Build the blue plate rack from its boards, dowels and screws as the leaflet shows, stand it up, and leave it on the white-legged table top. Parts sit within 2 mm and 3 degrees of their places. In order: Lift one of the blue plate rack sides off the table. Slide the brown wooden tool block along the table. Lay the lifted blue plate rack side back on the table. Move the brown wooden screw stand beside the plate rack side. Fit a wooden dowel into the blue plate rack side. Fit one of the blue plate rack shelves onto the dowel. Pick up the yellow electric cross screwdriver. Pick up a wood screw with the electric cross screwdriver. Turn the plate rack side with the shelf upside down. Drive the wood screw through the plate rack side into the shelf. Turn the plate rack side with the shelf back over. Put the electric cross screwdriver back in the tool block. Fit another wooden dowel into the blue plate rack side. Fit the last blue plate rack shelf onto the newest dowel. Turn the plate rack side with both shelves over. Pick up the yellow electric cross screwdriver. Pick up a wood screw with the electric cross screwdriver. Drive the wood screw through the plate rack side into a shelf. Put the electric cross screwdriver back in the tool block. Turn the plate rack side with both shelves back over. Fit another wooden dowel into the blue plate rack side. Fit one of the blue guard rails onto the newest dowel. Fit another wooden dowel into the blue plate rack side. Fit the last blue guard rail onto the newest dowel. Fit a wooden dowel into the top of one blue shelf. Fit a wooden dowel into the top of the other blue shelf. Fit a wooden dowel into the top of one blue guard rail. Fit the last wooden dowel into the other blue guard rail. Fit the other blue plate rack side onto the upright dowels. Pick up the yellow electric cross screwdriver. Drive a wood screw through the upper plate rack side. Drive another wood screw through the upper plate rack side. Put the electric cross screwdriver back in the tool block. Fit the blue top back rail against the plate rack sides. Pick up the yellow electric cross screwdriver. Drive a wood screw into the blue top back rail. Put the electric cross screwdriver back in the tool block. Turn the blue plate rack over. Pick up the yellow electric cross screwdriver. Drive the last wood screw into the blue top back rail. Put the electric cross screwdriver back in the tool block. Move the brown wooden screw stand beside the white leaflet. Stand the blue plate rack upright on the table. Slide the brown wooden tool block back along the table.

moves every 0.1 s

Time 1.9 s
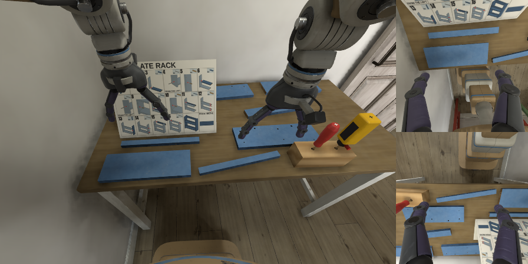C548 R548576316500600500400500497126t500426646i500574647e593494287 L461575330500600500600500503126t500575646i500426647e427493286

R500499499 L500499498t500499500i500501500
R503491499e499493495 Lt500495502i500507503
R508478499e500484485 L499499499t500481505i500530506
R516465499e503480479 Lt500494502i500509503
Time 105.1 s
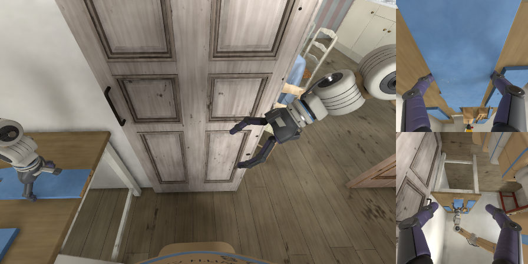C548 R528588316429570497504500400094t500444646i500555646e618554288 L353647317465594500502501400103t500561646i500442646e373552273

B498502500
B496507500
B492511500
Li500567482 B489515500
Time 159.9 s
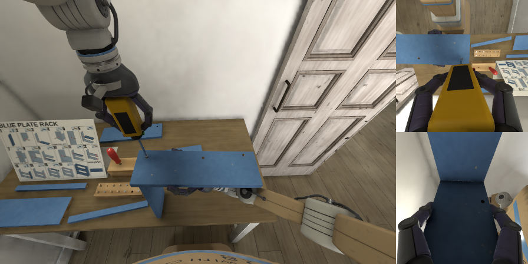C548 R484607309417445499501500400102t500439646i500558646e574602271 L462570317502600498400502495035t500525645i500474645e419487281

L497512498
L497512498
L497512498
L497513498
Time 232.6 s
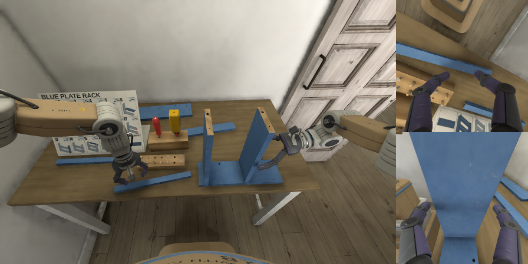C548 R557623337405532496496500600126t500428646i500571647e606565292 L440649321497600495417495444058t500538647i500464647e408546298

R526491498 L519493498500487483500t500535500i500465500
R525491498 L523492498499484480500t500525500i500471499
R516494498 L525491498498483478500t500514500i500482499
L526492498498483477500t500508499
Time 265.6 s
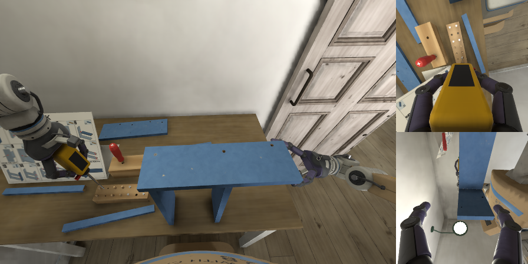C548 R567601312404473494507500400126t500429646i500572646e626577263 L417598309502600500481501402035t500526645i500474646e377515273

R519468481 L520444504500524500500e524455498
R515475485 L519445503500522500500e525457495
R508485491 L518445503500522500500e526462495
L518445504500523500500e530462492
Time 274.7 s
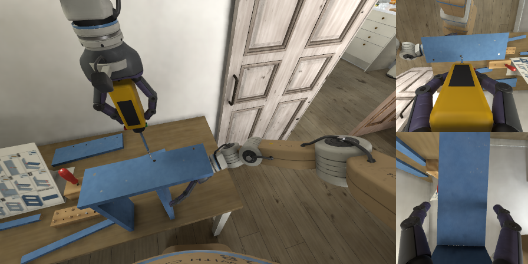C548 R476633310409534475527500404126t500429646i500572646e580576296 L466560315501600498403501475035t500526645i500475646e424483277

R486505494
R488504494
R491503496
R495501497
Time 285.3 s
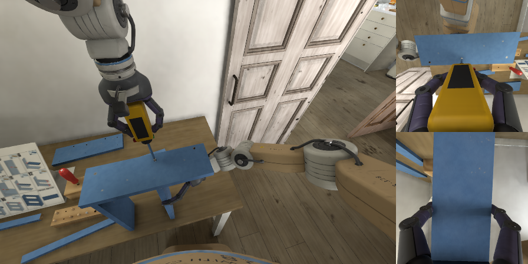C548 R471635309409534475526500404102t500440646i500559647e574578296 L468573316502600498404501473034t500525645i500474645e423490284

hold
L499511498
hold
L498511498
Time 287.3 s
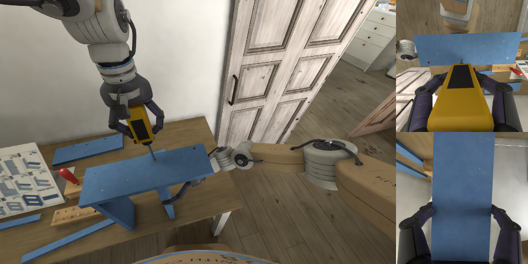C548 R471635309409534475526500404102t500440646i500559647e574578296 L468574316502600498404501473034t500525645i500474645e422491284

hold
hold
hold
hold
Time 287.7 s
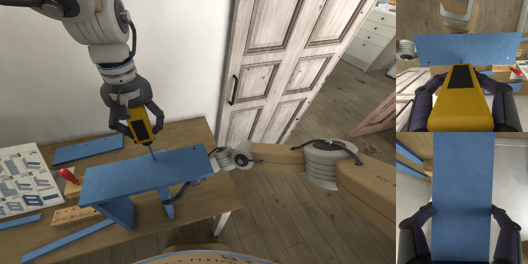C548 R471635309409534475526500403102t500440646i500559647e574578296 L468574316502600498404501472034t500525645i500474645e422491284

hold
hold
hold
hold
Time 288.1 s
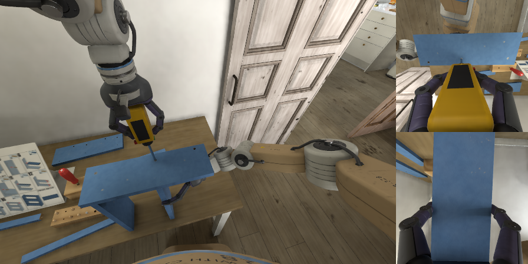C548 R471635309409534476526500403102t500440646i500559647e574578296 L468574316502600498404502472034t500525645i500474645e422491284

hold
hold
hold
hold
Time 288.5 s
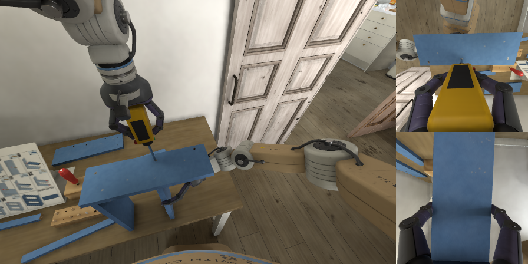C548 R471635309409534476526500403102t500440646i500559647e575578296 L468575316502600498404502472034t500525645i500474645e422491284

hold
Rt500539497i500442489 L499504498
Rt500517502i500474501 L500498499
Rt500499500i500501500 L501492499
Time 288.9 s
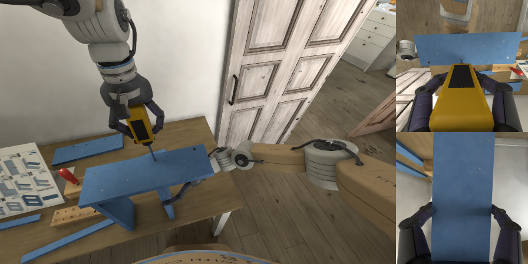C548 R471635308409534475526500403104t500439646i500560647e575578296 L468574316502600498404501474035t500525645i500474646e423491284

Rt500497500i500502500 L501485499e508491493
Rt500496500i500504500 L501478498
Rt500488499i500510500 L500475497
Rt500491499i500510500 L500483498
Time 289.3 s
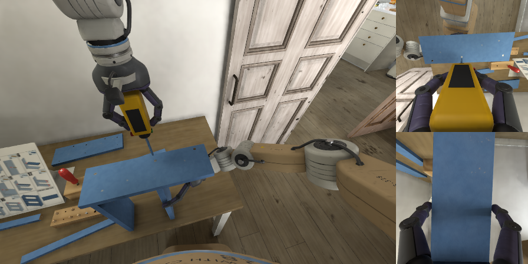C548 R472635308409534475526500404123t500430646i500569647e575578296 L468565316501600498403501474035t500525645i500474646e424486280

Rt500496500i500504500
L501498499
hold
Rt500501500
hold
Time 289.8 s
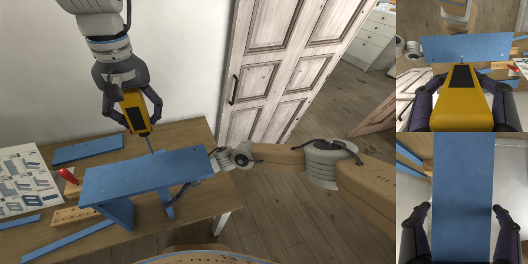C548 R471635308409534475527500404125t500429646i500570647e575578295 L468565316501600498403501475035t500525645i500474646e425486279

R507496500 L497502506500495498500
R517492503 L492508520501487494500
R524490506 L486516532501479491500
R525489507 L477524539500473489500
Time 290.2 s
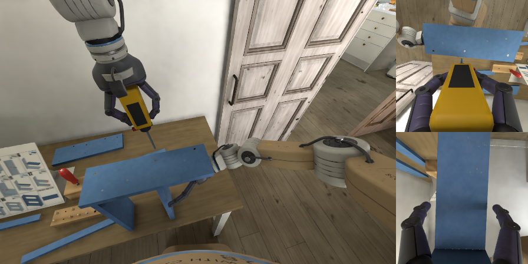C548 R476633309409535475526500404124t500429646i500570647e581576297 L466568322507600499408506462035t500525645i500474646e420491284

R520491505 L469530539500471490500
R509495501 L464533533499471492500
L461535526498472494500e476529510
L458537521498474497500
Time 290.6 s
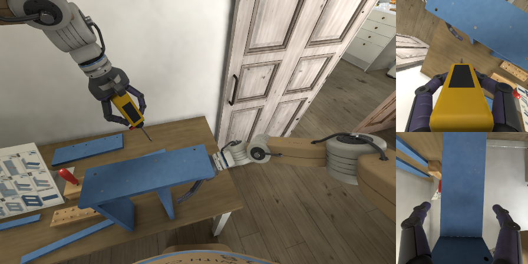C548 R483631311409534475526500404124t500429646i500570647e586574296 L451584339521598503437516424035t500525645i500474646e408504289

L457539515498475499500
L456540510497475499500
L456538506497477500500
L455539501497478502500
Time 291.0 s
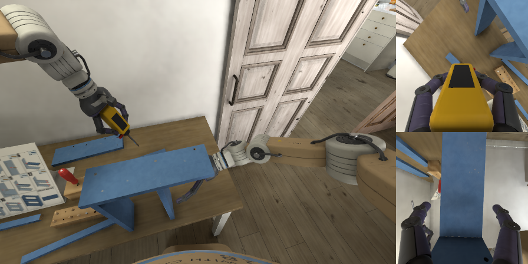C548 R483631311409534475526500404124t500429646i500570647e585574296 L432602345521598506468513406035t500525645i500474646e398517290

L456538497497479503500
L456536493497480504500
L455536489496480505500
L455535485496481505500
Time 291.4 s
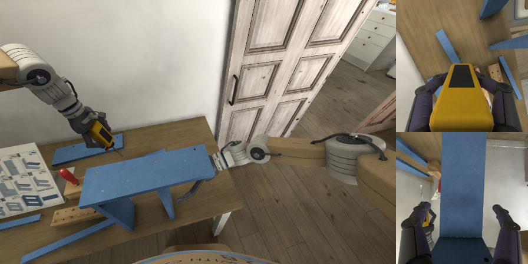C548 R483631311410534475527500404124t500429646i500570647e586574296 L412619344514599506498506400035t500525645i500474646e391528289

L456533482496482505500
L455532479496482506500e488526494
L459527479497483507500
L465522480497486506500
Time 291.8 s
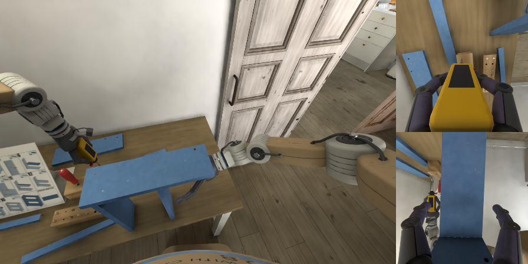C548 R483631311410534475527500404124t500429646i500570647e586574296 L395633337506600503521501402035t500525645i500474646e385538285

L477514485498491504500
L492504492
L500498497
L502497499500500501500
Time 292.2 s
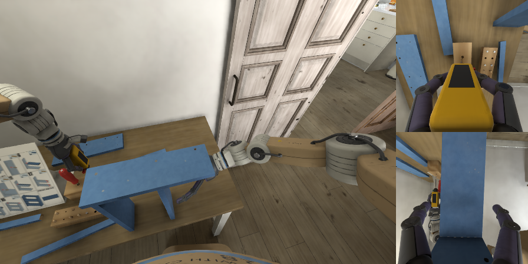C548 R483631311409534475527500404124t500429646i500570647e586574296 L387638332502600501532500405035t500525645i500474646e384540284

hold
L501497498
hold
hold
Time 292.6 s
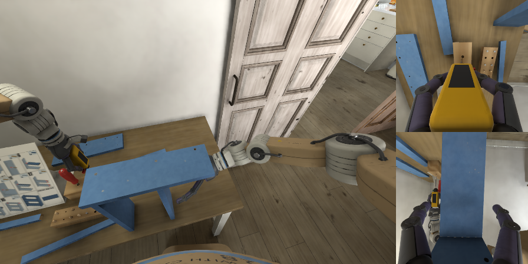C548 R483631311409534475527500404124t500429646i500570647e586574296 L386638332501600500532500405035t500525645i500474646e384540284

L503496498
hold
L503496498
hold
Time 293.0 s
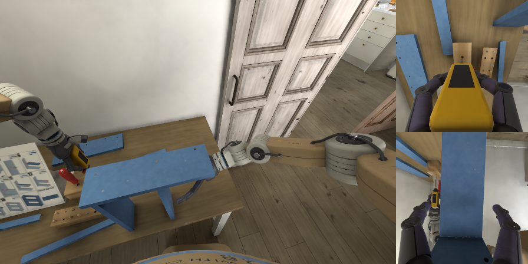C548 R483631311409534475527500404124t500429646i500570647e586574296 L387638332501600500532500405035t500525645i500474646e384540284

hold
L503501499
L505504498
L504505498499500500500
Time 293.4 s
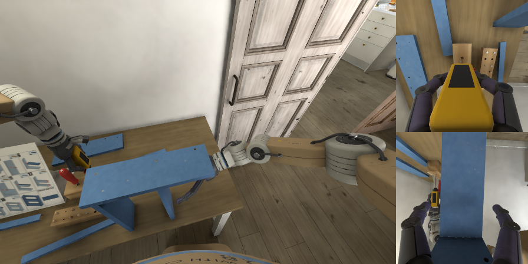C548 R483631311409534475527500404124t500429646i500570647e586574296 L388640332501600500532500405035t500525645i500474646e384541284

L503504498
L502504498
L501503498
hold
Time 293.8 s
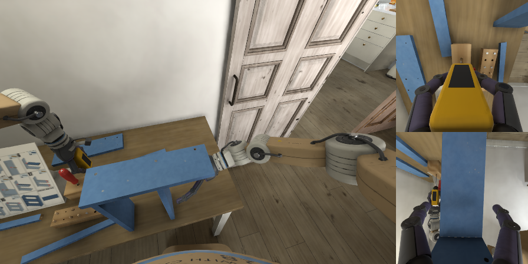C548 R483631311409534475527500404124t500429646i500570647e586574296 L388642332501600499532499405035t500525645i500474646e385543285

hold
hold
L501501499
L501504499
L501507499
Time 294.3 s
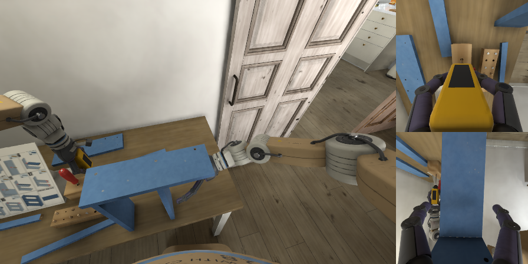C548 R483631311409534475527500404124t500429646i500570647e586574296 L388644332501600500532499405035t500525645i500474646e386544286

L502508498
L502508498
L501507498
L501504498
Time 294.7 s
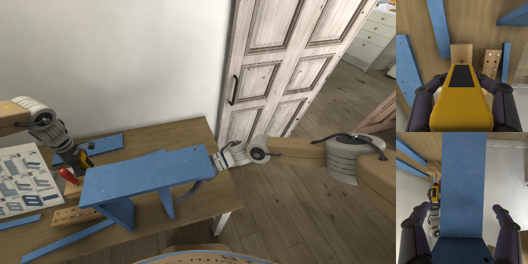C548 R483631311410534475527500404124t500429646i500570647e586574296 L388648332501600499532499405035t500525645i500474646e387547286

hold
hold
hold
L502503498
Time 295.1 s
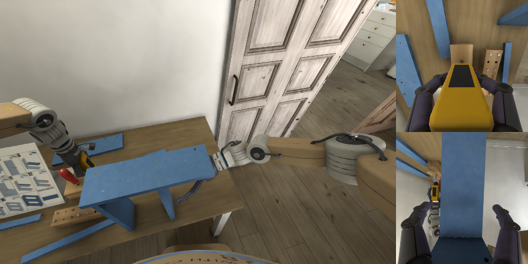C548 R483631311409534475527500404124t500429646i500570647e586574296 L388650332501600500532499405035t500525645i500474646e387548286

L502509498
L502511498
L501509498
L501506498
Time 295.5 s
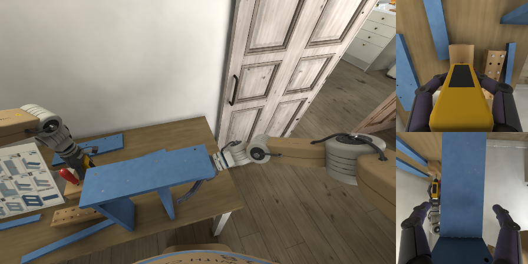C548 R483631311410534475527500404124t500429646i500570647e586574296 L388655332501600499532499405035t500525645i500474646e389551287

L502504498
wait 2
L501497498
hold
L501498498t500471487i500542479
Lt500489497i500516496
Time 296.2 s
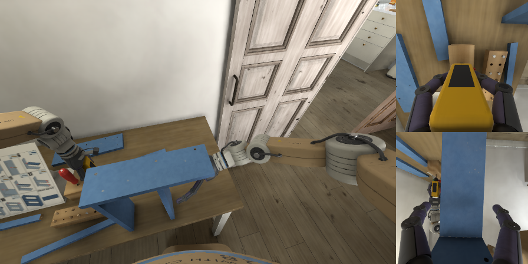C548 R483631311409534475527500404124t500429646i500570647e586574296 L388657332501600500532499405035t500525645i500474646e390553287

Lt500501500i500499500
Lt500503500i500497500
Lt500504500i500496500
Lt500512500i500489500
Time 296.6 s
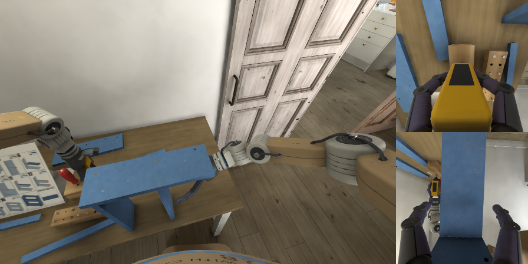C548 R483631311409534475527500404124t500429646i500570647e586574296 L388657332501600500532499405042t500529645i500471646e390553287

hold
Lt500507500i500493500
hold
hold
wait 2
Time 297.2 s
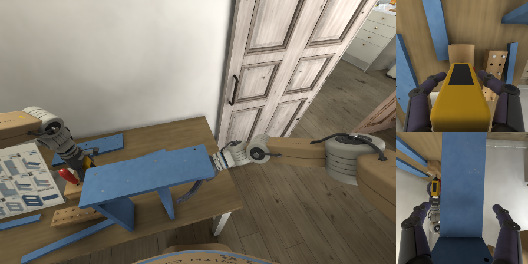C548 R483631311409534475527500404124t500429646i500570647e586574296 L388657332501600500532499405061t500539645i500461646e390553287

R515494502499503507500t500499500i500501500 L502479498t500512500i500488500
R531488505498505514500 L502461499t500524500i500476500e490474497
R543483507498507520500 L502454498t500527501i500470500e491468497
R549481509497509523500 L501454498e494472497
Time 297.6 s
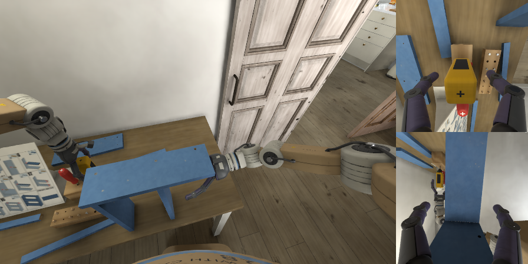C548 R494627313403518481520501402126t500428646i500571647e596578291 L388644332501600500532500405106t500562646i500439647e385543285

R552481511496510525500 L501454499t500510500
R551481511496509525500 L501455499500500499500
R544483508497508522500 L504460501503500496500
R536487506498507518500 L506464504506499491500
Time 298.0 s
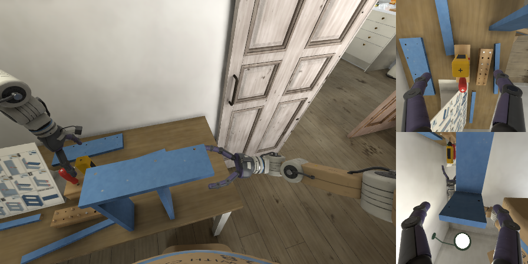C548 R513618319401484493507501400126t500428646i500571647e604586279 L388626333503600503532501405126t500572646i500429647e380533281

R522492503499504512500 L508461507508499487500
L510456509510499485500
L510453510511499484500
L510452510512499484500e486489478
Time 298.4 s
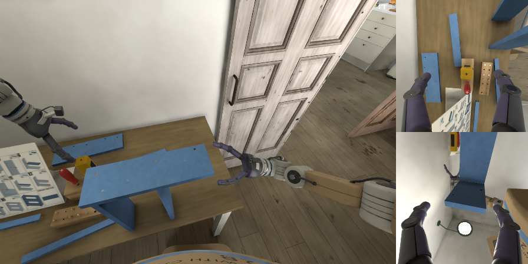C548 R519616320403474497503500400126t500428646i500571647e604589276 L393607338524596517535508407126t500572646i500429647e373529272

L511453509512499484500
L512453509511498484500
L510460508509499486500
L508468507508500488500
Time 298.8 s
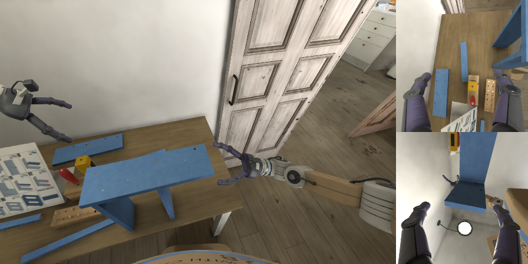C548 R519616320403474497503500400126t500428646i500571647e604590276 L397588342543584532539515409126t500572646i500429647e368526264

L505481503505500493500
hold
L502498499
hold
hold
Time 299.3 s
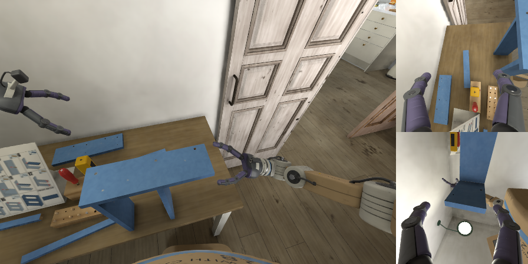C548 R519616320403474497503500400126t500428646i500571647e604590276 L398584344548580536540516410126t500572646i500429647e367526262

hold
R502498498
hold
L502499499
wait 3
